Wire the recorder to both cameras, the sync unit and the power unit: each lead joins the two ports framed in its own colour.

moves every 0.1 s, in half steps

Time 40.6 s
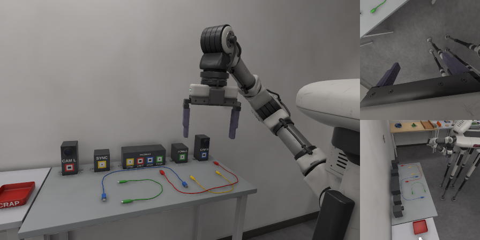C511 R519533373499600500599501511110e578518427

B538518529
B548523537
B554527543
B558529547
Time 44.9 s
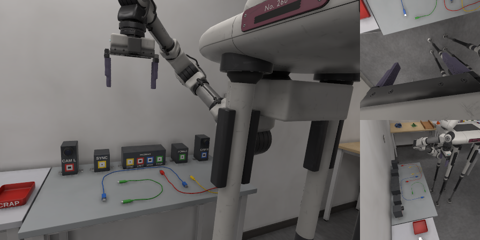C511 R466505388500600500592500538110e507490457

hold
hold
hold
hold
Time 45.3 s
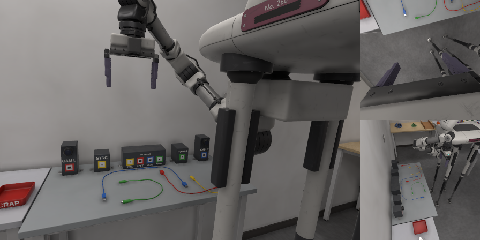C511 R466505388500600500592500538110e507490457

hold
hold
R507508510500500500460
R518518523502500501460
R533532546502500501460
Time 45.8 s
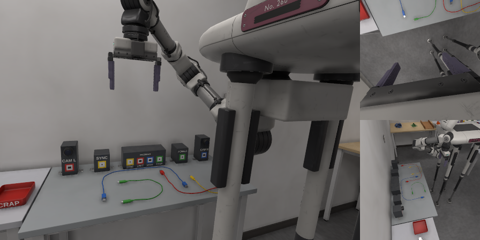C511 R469507391499600501592501539110e508491459

R544544562502500501500
R553552573504498501500e561542565
R555556577506498502500e588528562
R556558579506498502460e615514557
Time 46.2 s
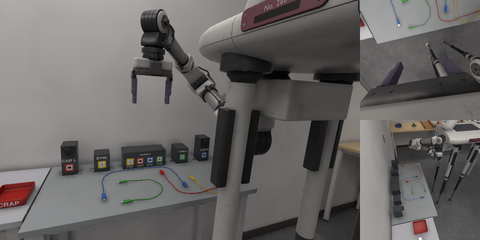C511 R479518406497600503592501539086e521499472

R559558578506500502460e623514548
R559556578507500500460e628514539
R558558580507498500465e631516527
R556558579508498503500e635522519
